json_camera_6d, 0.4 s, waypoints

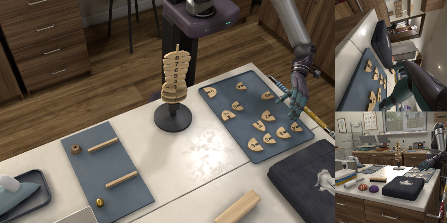R 440 -9 1331, -59 76 28, 26 50 -82, 96, tips 15 -12 123, 21 106 124, 4 106 126, -13 107 122, -28 105 102. Base. Camera 1950, 1 -66 -75
{"arm": {"position": [0.440, -0.009, 1.331], "rotation": [0.766, 0.412, 0.493, 0.261, 0.501, -0.825], "gripper": 0.096, "thumb": [0.015, -0.012, 0.123], "index": [0.021, 0.106, 0.124], "middle": [0.004, 0.106, 0.126], "ring": [-0.013, 0.107, 0.122], "little": [-0.028, 0.105, 0.102]}, "base": [0.000, 0.000, 0.000]}

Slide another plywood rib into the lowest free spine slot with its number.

{"arm": {"position": [0.443, 0.062, 1.327], "rotation": [0.514, 0.336, 0.789, 0.452, 0.675, -0.583], "gripper": 0.096, "thumb": [0.015, -0.012, 0.123], "index": [0.021, 0.105, 0.124], "middle": [0.004, 0.106, 0.126], "ring": [-0.013, 0.108, 0.122], "little": [-0.028, 0.105, 0.102]}, "base": [0.000, 0.000, 0.000]}
